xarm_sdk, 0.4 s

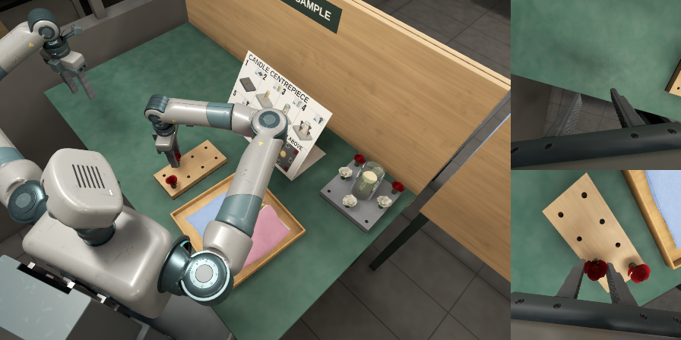R 452 116 77, 0 0 -100, -94 -34 0, 43. L 487 473 238, 0 0 -100, 0 -100 0, 61. Base. Camera -76 -408 1078, 50 20 -84, 39 -92 1
right.set_servo_cartesian([452.5, 116.1, 76.9, 179.9, -0.2, -70.0])
right.set_gripper_position(288)
left.set_servo_cartesian([487.3, 472.6, 238.1, -180.0, 0.0, 0.1])
left.set_gripper_position(406)
base.move(0.0, 0.0, 0.0)

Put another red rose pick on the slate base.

right.set_servo_cartesian([452.9, 116.1, 86.7, 179.9, -0.3, -70.0])
right.set_gripper_position(271)
left.set_servo_cartesian([487.4, 472.5, 238.1, -179.9, 0.0, 0.1])
base.move(0.1, 0.0, 0.0)
